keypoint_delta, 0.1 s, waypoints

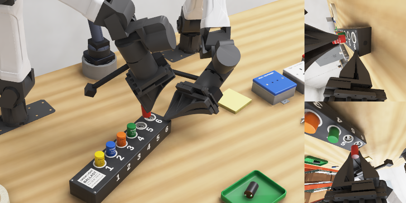R 6 706 955, 42 89 17, -37 -1 93, 20. L 58 744 965, -58 45 -68, 48 86 16, 0. Camera 793, 2 59 81, 100 -3 0

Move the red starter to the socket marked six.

R503510508504496513512496495 L500500500500499501500499501
